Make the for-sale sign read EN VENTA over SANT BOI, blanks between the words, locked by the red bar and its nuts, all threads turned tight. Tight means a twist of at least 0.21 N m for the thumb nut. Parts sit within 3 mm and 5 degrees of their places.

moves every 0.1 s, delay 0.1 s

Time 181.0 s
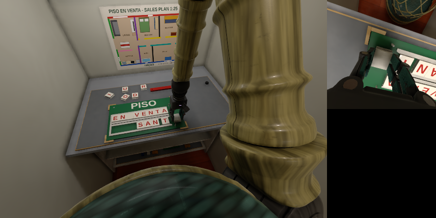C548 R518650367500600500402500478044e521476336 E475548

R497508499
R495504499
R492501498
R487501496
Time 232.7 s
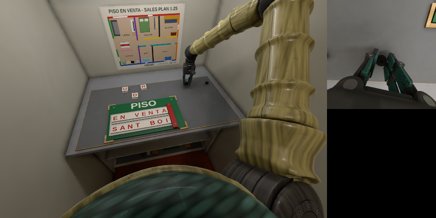C548 R542647450500600500400500503025e585512364 E475548

R475487465500495499500
R470495456499495500500
R468499452499494500500
R467499451499493500500e486479489
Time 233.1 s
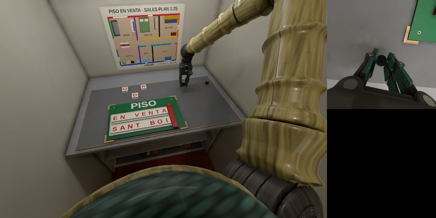C548 R532642434500600501400500496025e580501359 E475548

R467500451499493500500e485481490
R467500451499494500500e482482491
R468501452500494500500e479482491
R469503454500494500500
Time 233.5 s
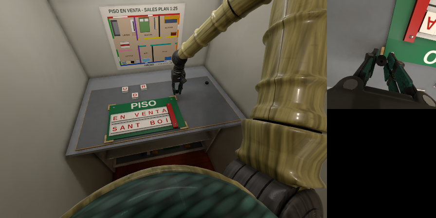C548 R517642413500600501401500486025e572493354 E475548

R473504461499495500500
R479504470499496500500
R488504482499497501500
R494503492
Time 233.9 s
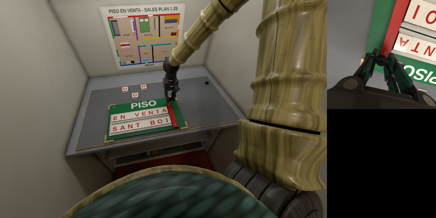C548 R507644397501600500402501479025e563488352 E475548

R498503497
R499503499
R500502500
hold
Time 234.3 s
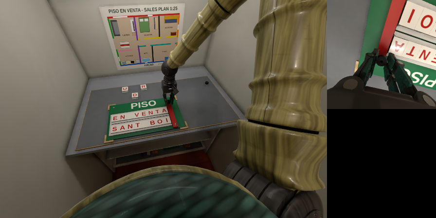C548 R506645396500600500402500478025e562489353 E475548

hold
hold
hold
R500501500500499500500
R501503500500497500500
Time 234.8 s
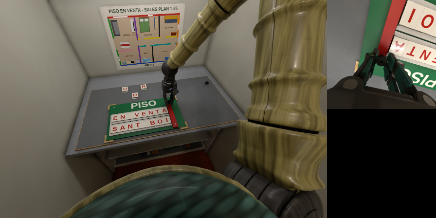C548 R506645396500600500402500478025e562489353 E475548

R501505500500493500500
R501504500500488500500e508507505
R500503500500484500500e511508505
R500502500500482500500
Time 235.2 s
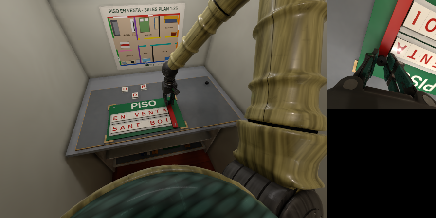C548 R507647396500600500406500465025e565492355 E475548

R499502500500482500500e512508504
R499502500500482500500
R499502499500484500500
R499503499500488500500e508507504
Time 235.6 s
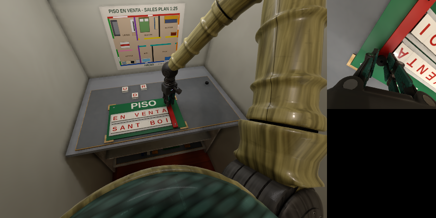C548 R507648397500600500419500441025e569495356 E475548

R499503499500493500500
R499504499
hold
R499501499500501500504
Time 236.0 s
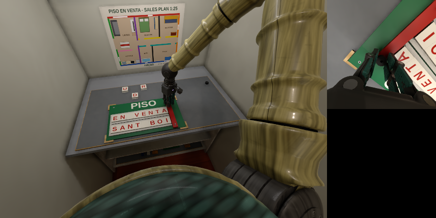C548 R507649397500600500424500434025e570496357 E475548

hold
hold
hold
hold
R499501499500525500500
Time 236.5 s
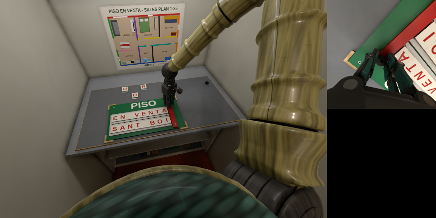C548 R507649397500600500424500435025e570496357 E475548

R499501499500550501500e466483493
R499501499501560500500e458481491
R499501499501560499500
R499501499500560500500
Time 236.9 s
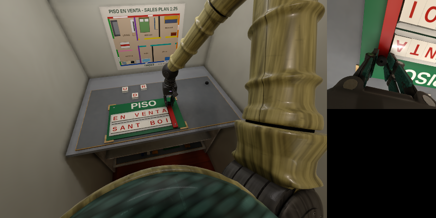C548 R507650397500600500400500508025e555489354 E475548

R499501499500561500500
R499500499500561500500e457490489
R500500499500561499500
R500500499500561499500e460495490
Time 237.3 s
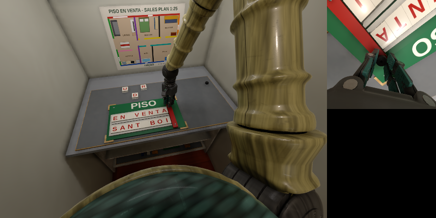C548 R507650397499600500444500583025e537484349 E475548

R500500499501561499500
R499500499500560500500
R499500499500560500500e464499490
R499500499500561500500
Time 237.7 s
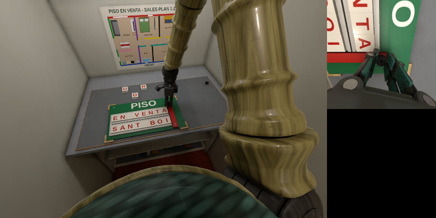C548 R507650397499600500530500595025e522483345 E475548

R499500499500561499500
R499500499500560499500e461503489
R499499499500559500500
R499499499500556500500
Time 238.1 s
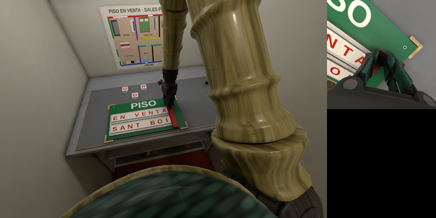C548 R507650397500600500593500537025e507484340 E475548

R499499499500553500500
R498499499500538500500
R498499499500517500500
R498499499500504500500
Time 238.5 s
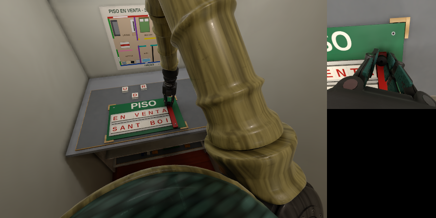C548 R507650397500600500599500484025e496487337 E475548

hold
R499499500500500500500
hold
hold
hold
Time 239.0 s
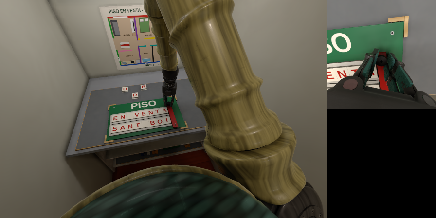C548 R507650397500600500598500483025e495487337 E475548

hold
R500500500500500500500
hold
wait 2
R499500500500500500510
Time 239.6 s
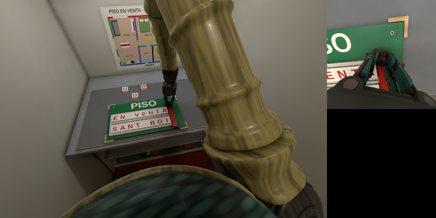C548 R507650397500600500598500483025e495487337 E475548

R499500500500500500508
hold
hold
R500499499500492500500
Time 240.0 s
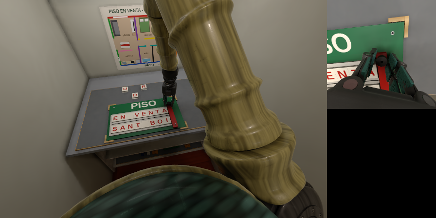C548 R507650397500600500598500482033e495487337 E475548

R500500499500470500500
R499500499500450500500
R500500499500441500500e537492511
R500500499500440499500
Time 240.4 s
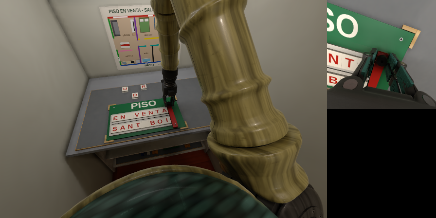C548 R507650396500600500590500544033e506485340 E475548

R500500500500440499500e537496511
R500500500499440500500
R500500500499441500500
R500500500500441500500
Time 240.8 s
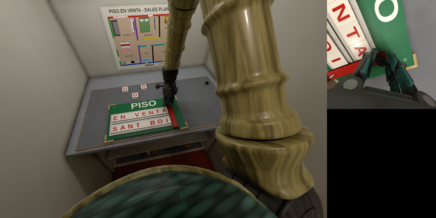C548 R507650397500600500522500598033e521483345 E475548

R500499499500441500500e537501510
R500499499499440500500
R501500500499440500500
R500500500500441500500e539507511
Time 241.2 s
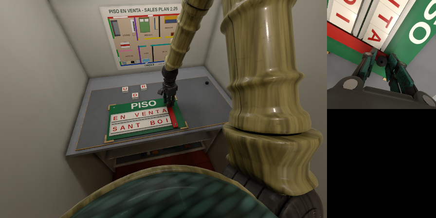C548 R507650396500600500437500578033e536485349 E475548

R499500500500441500500
R500500500500440500500
R500500500499440500500e544515511
R500500500499441499500e546518511
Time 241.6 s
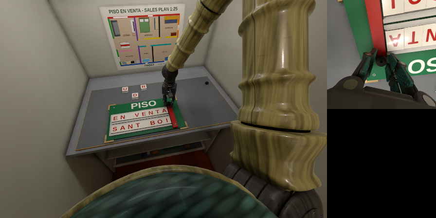C548 R507650397500600500400500500033e555489354 E475548

R500500500500441500500
R499500499500441500500
R499500499499440500500e540523509
R499500499499440500500e540526509
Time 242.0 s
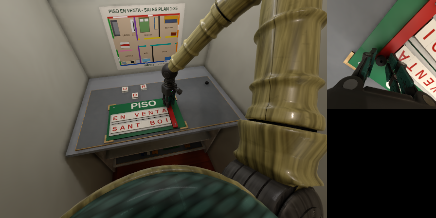C548 R507650397500600500437500422033e572498358 E475548

R500501500499442500500
R500500500500443500500e530522506
R499500499500444500500
R499500499499445500500e524521505
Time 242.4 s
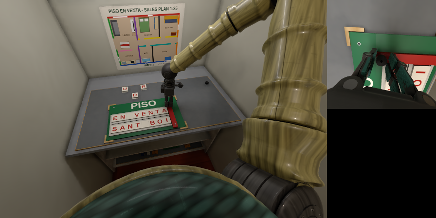C548 R507650397500600500518500402033e586508361 E475548

R500500500499446500500
R500500500500447500486e519518503
R499500499500462500500
R499499499500483500500
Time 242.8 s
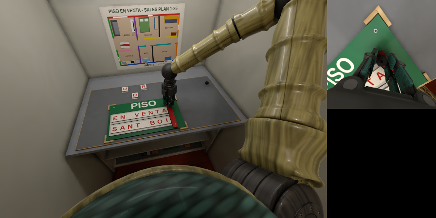C548 R507650397500600500578500437024e593515362 E475548

hold
R499500499500501500500
R499500499500517500495
R499500499500539500500e489489498
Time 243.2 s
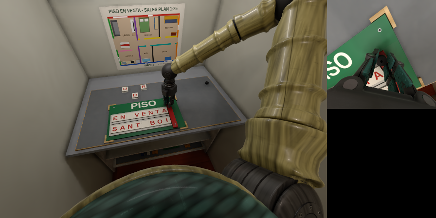C548 R507650397500600500574500433023e592514362 E475548

R499500499500551500500
R499499499501554500500e482482496
R500499499501555500500
R500499499501557500500
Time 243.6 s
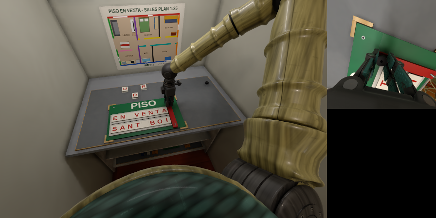C548 R507650397500600500506500400023e585507361 E475548

R500499499501558500500e471477494
R500499499500559500500
R500499499500560500500
R500499498501560499500e459476491
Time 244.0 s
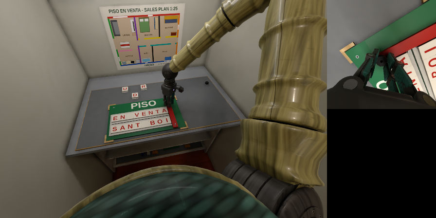C548 R507650397499600500427499431023e571497358 E475548

R500499498501560499500
R500499499500560500500
R500499499500560500500
R499498499500560499500e454484489
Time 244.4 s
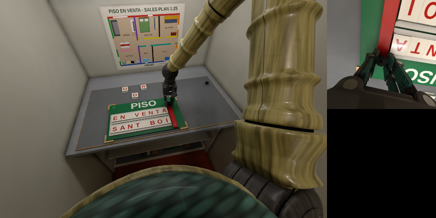C548 R507650397499600500401499514023e553489354 E475548

R499498499500560499500
R499498499501560500500
R499498499501560500500e460491488
R499498499500560499500
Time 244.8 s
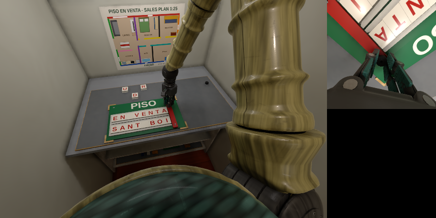C548 R507650397500600500449500586023e536485349 E475548

R499498499500560500500
R499498499501560500500e464496489
R499498499501559499500
R499498499500559499500
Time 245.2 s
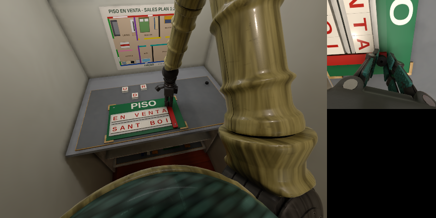C548 R507651397500600500535500594023e521484345 E475548

R499498499501560500500e464501488
R498497499501560500500
R499497499500558500500
R498497499500553500500e464505488
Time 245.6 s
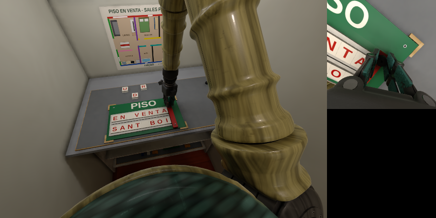C548 R507651396499600500595501532023e505485340 E475548

R498497499500549499500
R498497499500534500500
R498497499500514500500
hold
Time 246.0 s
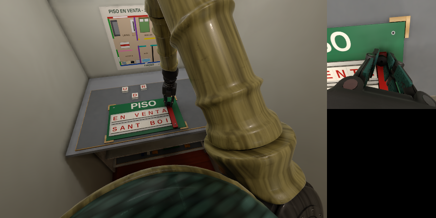C548 R507651397500600500598500483023e495488337 E475548

hold
R500499499500500500500
hold
hold
